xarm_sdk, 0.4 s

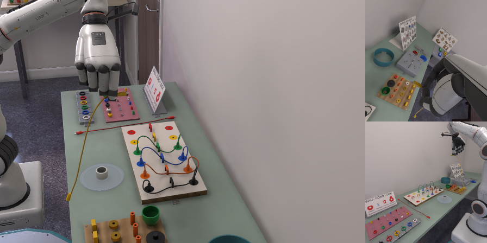R 424 -266 439, 0 0 -100, -5 -100 0, 0, tips 25 57 155, 27 74 157, 9 64 89, -14 61 79, -31 59 72. Base. Camera 313 -1278 1002, 25 81 -53, 96 -28 4
arm.set_servo_cartesian([423.6, -265.7, 438.8, 179.7, 0.2, -2.7])
arm.set_gripper_position(0)
arm.move_thumb(25.1, 56.8, 154.8)
arm.move_index(27.1, 73.8, 156.9)
arm.move_middle(9.5, 64.3, 88.8)
arm.move_ring(-14.2, 60.9, 79.3)
arm.move_little(-31.2, 59.2, 72.3)
base.move(0.0, 0.0, 0.0)

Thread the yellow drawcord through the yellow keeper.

arm.set_servo_cartesian([424.0, -265.7, 438.5, 179.7, 0.2, -2.6])
arm.move_thumb(25.5, 66.6, 150.0)
arm.move_index(28.4, 64.8, 152.0)
arm.move_middle(9.5, 64.1, 89.2)
arm.move_ring(-14.3, 61.0, 79.1)
arm.move_little(-30.3, 58.5, 72.5)
base.move(-0.1, 0.1, 0.0)
